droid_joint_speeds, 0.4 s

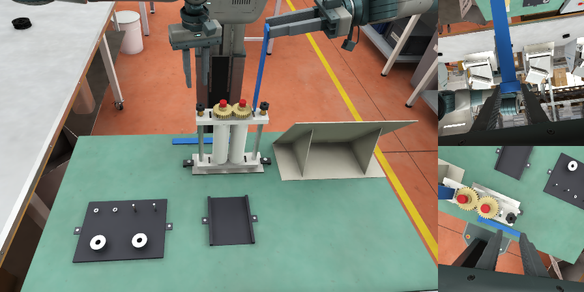R joints 97 34 -94 134 -85 86 85, 422 -113 1123, 0 0 -100, 25 -97 0, 36. L joints 84 67 -84 132 -31 28 -62, 445 77 1296, 0 -98 -20, 100 0 0, 41. Torso joints 842. Base. Camera 1111 -111 1602, -67 7 -74, 7 100 4

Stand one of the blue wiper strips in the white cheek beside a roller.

[0.01, 0.00, 0.00, 0.00, 0.01, 0.00, 0.00, 0.72, -0.08, 0.00, -0.05, 0.00, -0.02, -0.03, -0.12, 0.76, -0.003, 0.000, 0.000, 0.000]
